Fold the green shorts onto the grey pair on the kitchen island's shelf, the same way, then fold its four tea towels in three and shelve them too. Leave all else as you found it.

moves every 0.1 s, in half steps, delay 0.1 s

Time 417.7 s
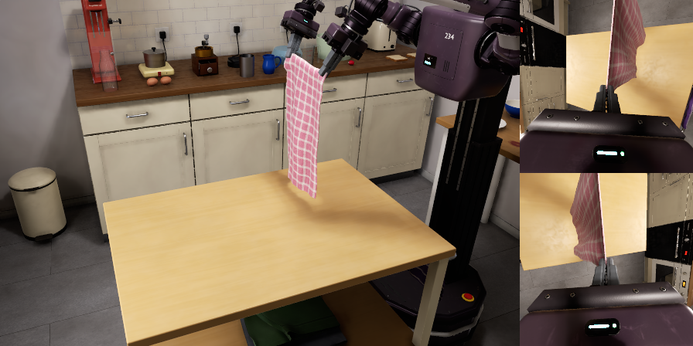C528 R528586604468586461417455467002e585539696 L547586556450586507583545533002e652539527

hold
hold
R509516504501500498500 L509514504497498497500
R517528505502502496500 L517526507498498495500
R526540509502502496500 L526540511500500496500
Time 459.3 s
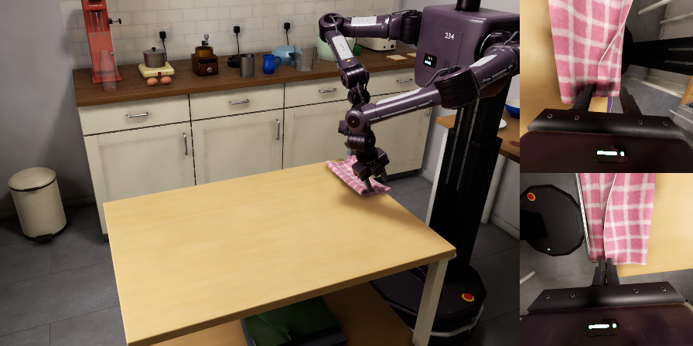C528 R591684632491599485408486464002e577581705 L605689583540588527582453532049e632588533

hold
hold
hold
hold
hold
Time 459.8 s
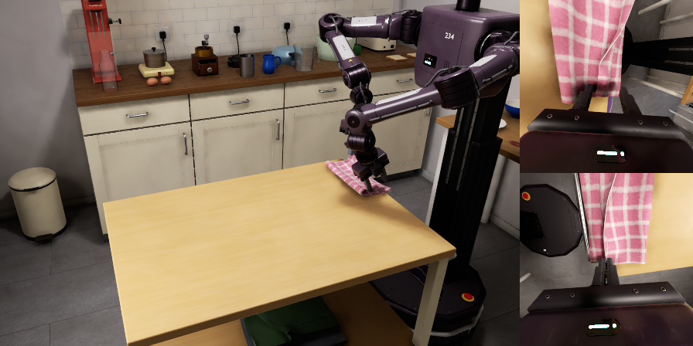C528 R591684632491599486408486464002e577581705 L605689583540588527582453532049e632588533

hold
R502500501498500504500 L506498501
R502500501498500506500 L512498503
R506502502496500509500 L517498507499498502500
R506504502495500511500 L521498507
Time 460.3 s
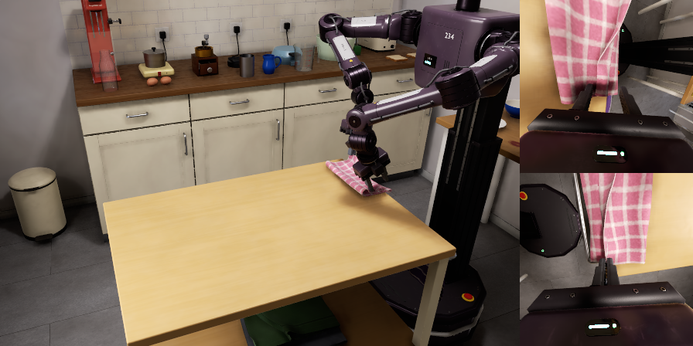C528 R591684633487598484409482464002e577582706 L606689584539588527582454533049e634588532

R506504501494500515500 L519496506499500502500
R504502500492500518500 L517498505
R504504502492500518500 L517498507498500504500
R506506502492500518500e501508503 L517498507498500504500
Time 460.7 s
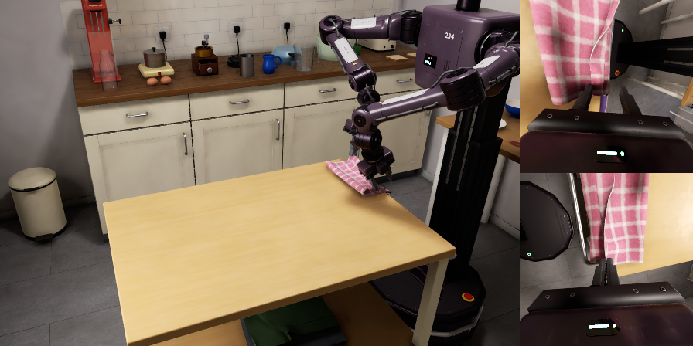C528 R592686633474594478412467466002e578584708 L610688586537589526583456533049e636589529

R506504501492500518500 L515498505498500506500
R506504501494500519500 L515498505497500507500
R504506500494500519500e506524511 L517498505496500509500
R506506501492500518500e509522519 L517498505498500510500
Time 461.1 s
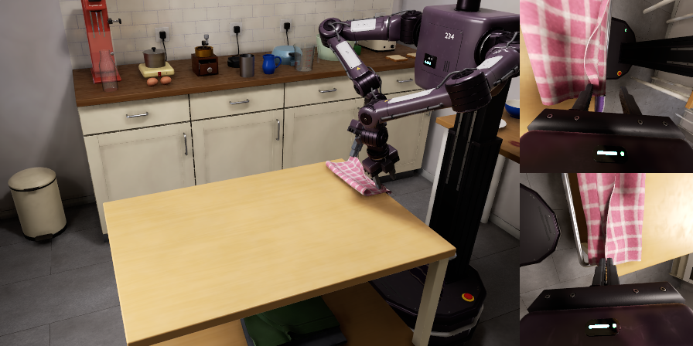C528 R593687633462589474417455467002e578588708 L613688586533591524585461534049e638588527

R506504501492500518500 L517498507498500510500
R504504500492500518500 L515498505496500509500
R503504499494500515500 L512500503497500507500
R502502501495500511500e486482463 L508500501
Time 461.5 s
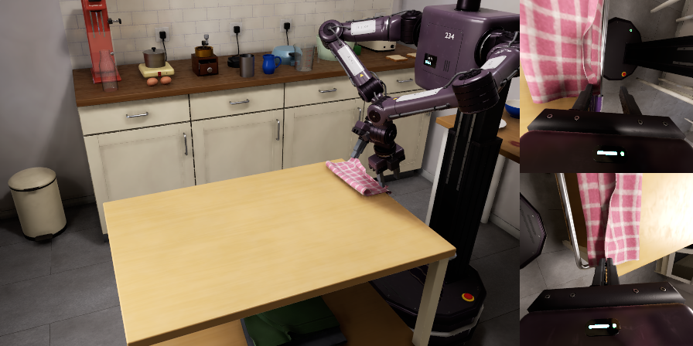C528 R594688633451582469423443470002e577587704 L616688588526594522588467535049e641588524

R507502494495498507500e500508496 L508500501498500504500
R506502496495498507500e516542533 L509498504498500506500e501494498
R504500500496500509500e525564542 L510498507498500506500
R501500503495500511500e529572532 L508498506498500506500
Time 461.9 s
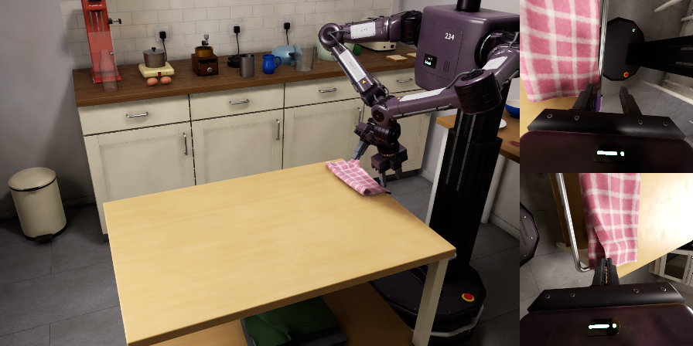C528 R594689633447578467427438471002e579594708 L617688588523595520589471536049e642587523

R498500504495500511500e527568514 L510500502498500504500
R496500505495500511500e518552493 L509502500498500504500
R500502500495500511500e510544478 L508502501498500504500
R501502498495500511500e510542472 L508500501498500506500
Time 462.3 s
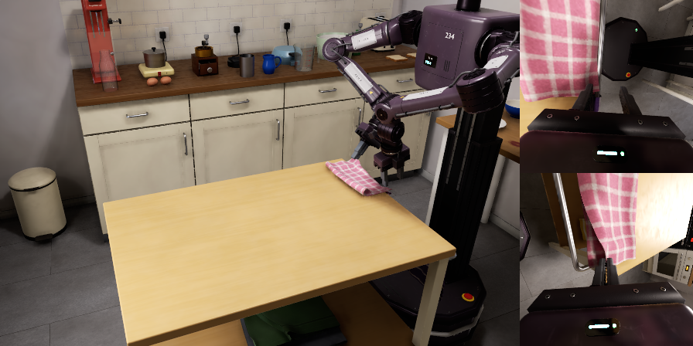C528 R594689634442573465431432473002e583606708 L619689589520596519590474536049e643587522

R502500501496502509500e509532480 L508498501
hold
hold
hold
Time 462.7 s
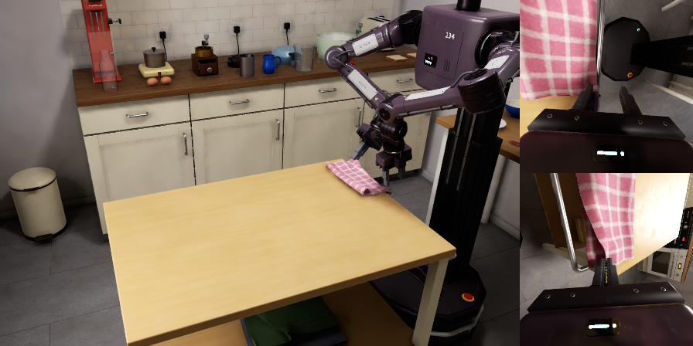C528 R594689634439571464434430474002e585610705 L620688589519597518590476536049e643587522

hold
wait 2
R501498498 L498498499 B499500500
R497498497 L494498498 B497499500
R495498496 L493500495 B495499500
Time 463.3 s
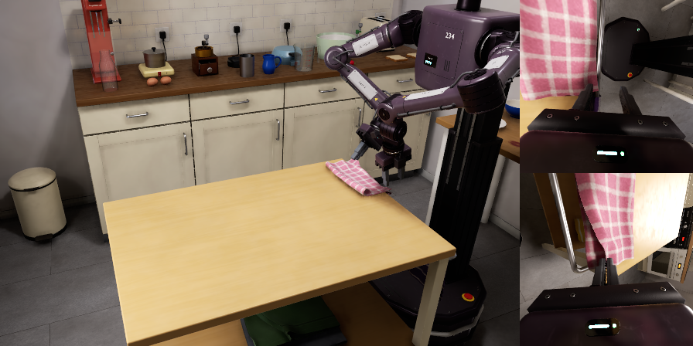C528 R593689633439570464434429475002e585610706 L619688589519596518590476536049e643587523

R493498495 L492500494 B493499500
R491498492 L489498491 B491498500
R488498488 L485498489 B490498500
R485498489 L483498488 B489498500
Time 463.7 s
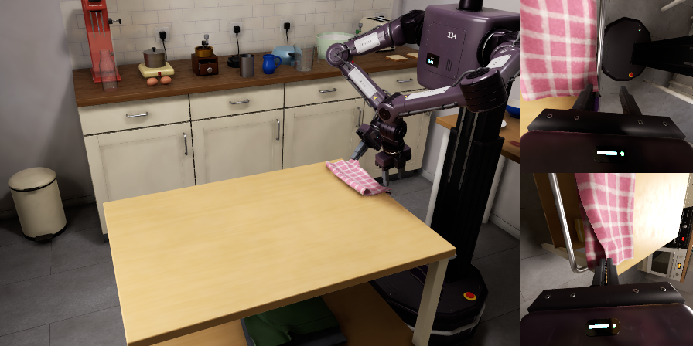C528 R593689633438570464434429475002e588608711 L620688589519596518590476536049e646587525

R483498488 L480500487 B487498500
R482498486 L479500484 B486497500
R480498485 L479498484 B486497500
R479498484500498500500 L476498485 B485497500
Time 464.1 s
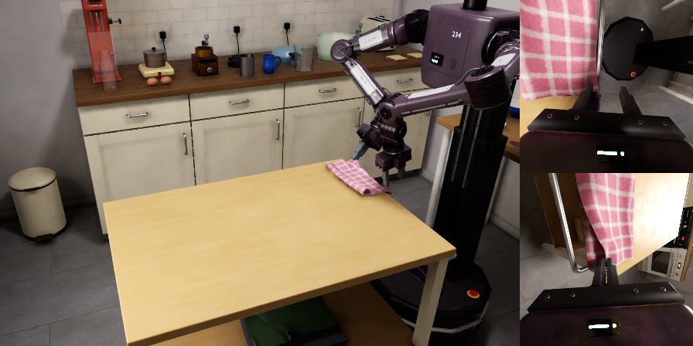C528 R594689633438570464434429475002e595607718 L620688589519596518590475536049e651586528

R477498483 L474500484 B484497500
R477498483 L477498483 B484497500
R478498486 L477498483501500503500 B485497499
R479498484 L475498483 B485497499
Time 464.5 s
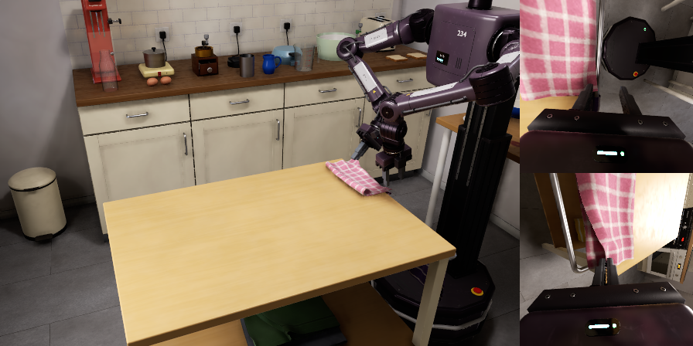C528 R594689634439570464434429474002e603608726 L620689589518597519590476536049e656586533

R479500484 L477498483 B485497500
R478500486 L478498486 B486497500
R480498487 L480500487 B487498500
R483498488 L481500488 B488498500
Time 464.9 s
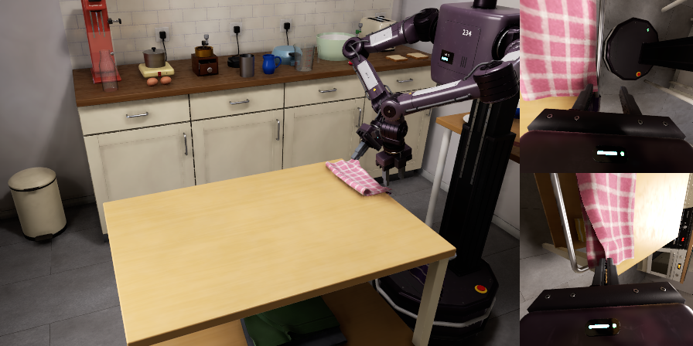C528 R594689634439570464434429474002e609609730 L620688589518597519590476536049e660585538

R486498487 L486500487 B489498500
R488498488 L487498490e490492509 B491498500
R489500491 L489498491 B492498500
R492500494 L492500494 B494499500
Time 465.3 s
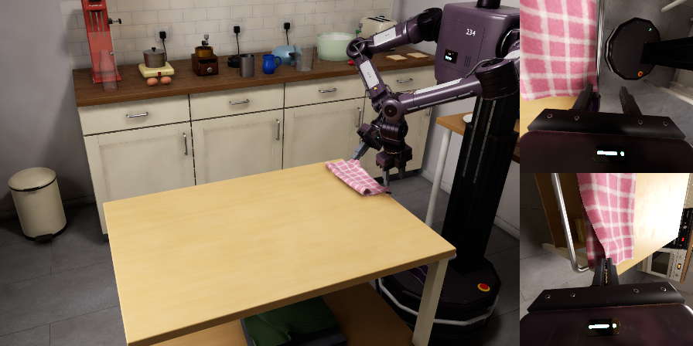C528 R594689634439570464434429474002e613610732 L620689589518597519590476536049e662584541

R495498496 L495500496 B496499500
R499498497 L497498497 B498500500
hold
hold
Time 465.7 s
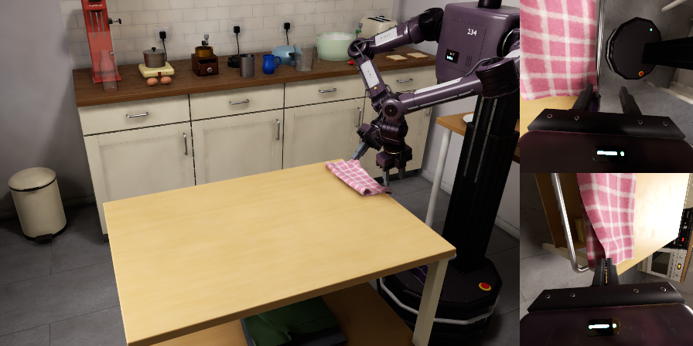C528 R594689633439570464434430474002e614610733 L620688589518597519590476536049e662584542

hold
hold
hold
R504500500498500506500 L506498502497500507500
R506502501494500513500 L511496505494500515500
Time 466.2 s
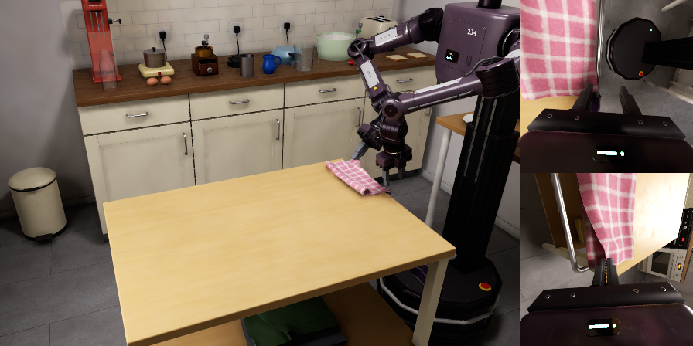C528 R594689633438569464435428475002e614610732 L620688589516597518591478536049e663584541

R508502501493500521500 L516492509490500522500
R507502503491500525500e481512439 L519492512488502528500
R505500504492500523500e494522449 L517494512488500532500
R505500504495502517500 L514496508488500532500
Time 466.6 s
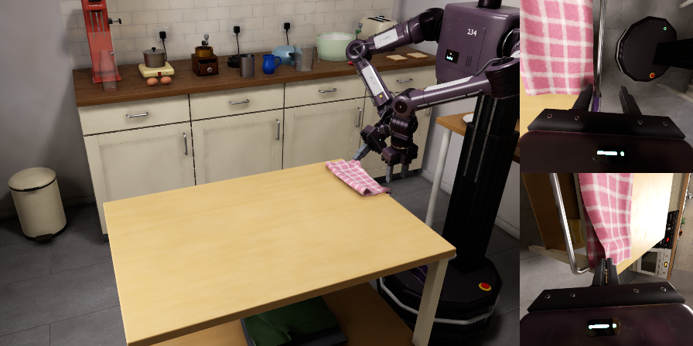C528 R595690634429558460446419478002e610612721 L623687591500599511593497536049e669583536

R506500502494502515500e506528470 L512498507489500530500
R504500502494500515500 L509502508489500530500
R504500502494500513500e515530485 L509502508486500531500
R504498502494502513505 L508500506486500531497
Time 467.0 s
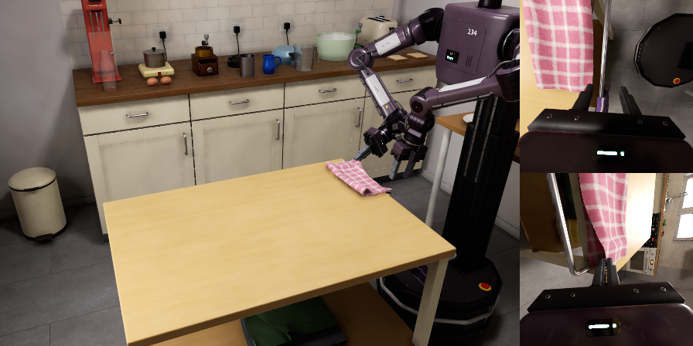C528 R596690634423547458456412482002e612618716 L625687593473596500590525535049e673584534

R506498502495502511500e517526492 L508500508488500532500
R506498502498500510507 L506502507490502533500
R506498502499500508500e514520502 L504502506490502533500e504512500
R504498500497500507504e517520507 L504504506488500532500
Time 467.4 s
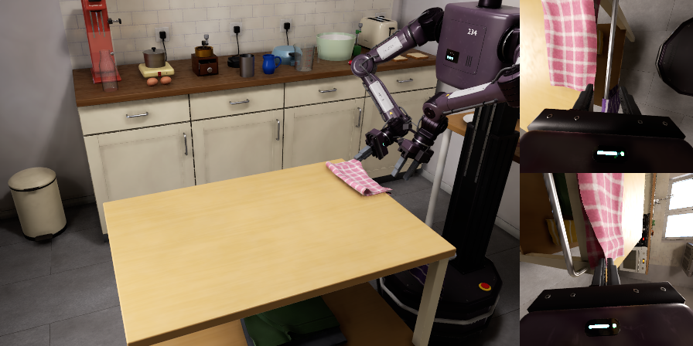C528 R597690634419541457462409485008e616623715 L626688594451587493581549532046e675587533

R504498502497500507500e518518510 L501502507488500532500
R506498502497500507504e518516510 L503504508489502530500e453484532
Re518516510 L502504512494502524500e473506521
R506500501498500504500 L499500506496500518500e508538501
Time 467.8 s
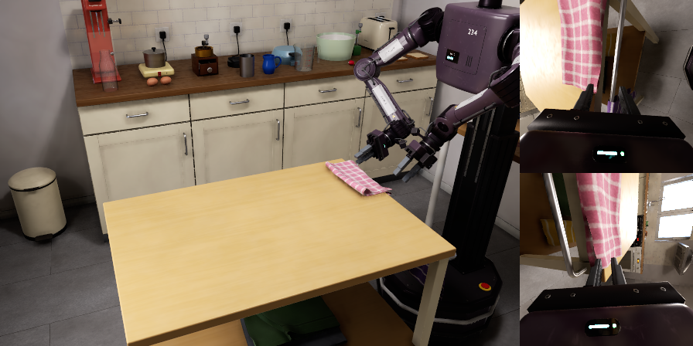C528 R597690635418536456466407487016e620627717 L626689596433574487569567526046e669588537

R506498501498500504500e513510510 L499500502498500514500e532562492
R506498501498500504500e516512513 L498500504499502513500e537578496
R506498502498500504500e516512513 L500498496495500515500e536584507
R506498502498498506503e524516515 L501498494491500520500e511580529
